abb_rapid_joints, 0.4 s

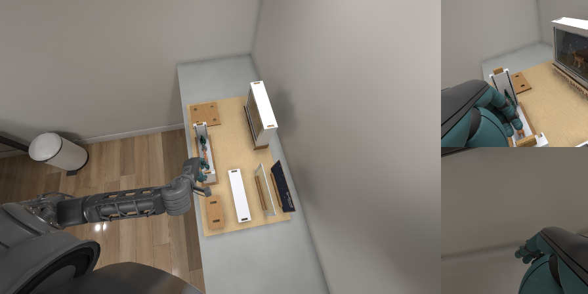R joints 100 3 0 118 0 -70 1, 303 -250 1199, 93 -5 36, -36 0 93, 96, tips 15 -12 123, 21 106 124, 4 106 125, -13 107 122. L joints -16 41 -41 134 -23 -80 102, 333 167 208, 22 -25 -94, -78 -62 -1, 25, tips 15 -27 124, 23 -67 125, 6 -67 125, -10 -40 66. Torso joints 705. Base. Head 29 68. Camera 209 27 914, 32 18 -93, 48 -88 0
T_ROB_R: MoveAbsJ [100.5,2.9,-0.2,118.1,-0.3,-70.5,0.6], vmax, fine, tool0;
T_ROB_R: g_MoveTo 96.0;
T_ROB_R: Set_thumb [15.0,-12.0,123.1];
T_ROB_R: Set_index [21.1,105.7,124.2];
T_ROB_R: Set_middle [4.0,106.4,125.3];
T_ROB_R: Set_ring [-12.5,106.7,121.6];
T_ROB_L: MoveAbsJ [-16.3,40.6,-41.4,134.4,-23.0,-79.7,102.0], vmax, fine, tool0;
T_ROB_L: g_MoveTo 25.1;
T_ROB_L: Set_thumb [15.0,-26.8,124.1];
T_ROB_L: Set_index [23.4,-67.2,125.0];
T_ROB_L: Set_middle [6.5,-66.7,125.1];
T_ROB_L: Set_ring [-10.0,-40.0,66.1];
Set_torso [705.2];
Set_base [0.0,0.0,0.0];
Set_head [28.9,68.5];

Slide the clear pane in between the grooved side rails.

T_ROB_R: Set_index [21.1,105.6,124.2];
T_ROB_R: Set_ring [-12.6,106.7,121.6];
T_ROB_L: MoveAbsJ [-15.2,42.1,-39.9,141.3,-19.9,-85.8,99.3], vmax, fine, tool0;
T_ROB_L: g_MoveTo 15.2;
T_ROB_L: Set_thumb [15.1,-31.5,124.1];
T_ROB_L: Set_index [23.4,-61.7,125.1];
T_ROB_L: Set_middle [6.5,-59.1,125.2];
T_ROB_L: Set_ring [-10.0,-40.0,66.3];
